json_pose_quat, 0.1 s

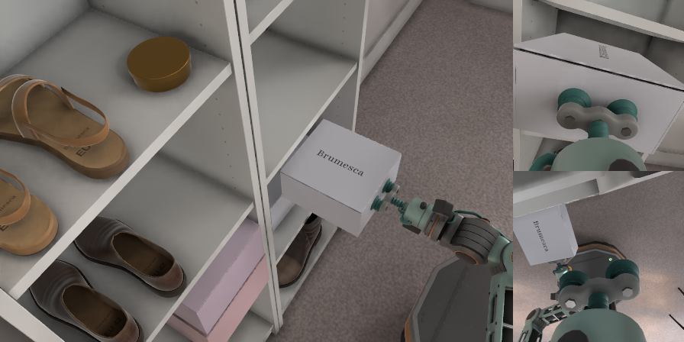R 506 -156 570, 0 0 -100, 0 -100 0, 40. L 417 35 224, 100 -4 0, -4 -100 0, 0. Camera 256 593 1062, 39 -46 -80, -83 -55 -8
{"right": {"position": [0.506, -0.156, 0.570], "rotation": [0.000, -1.000, 0.000, 0.000], "gripper": 0.040}, "left": {"position": [0.417, 0.035, 0.224], "rotation": [0.016, 0.707, -0.016, 0.707], "gripper": 0.000}}

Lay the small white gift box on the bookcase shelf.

{"left": {"position": [0.378, 0.031, 0.252], "rotation": [0.010, 0.687, -0.008, 0.726]}}
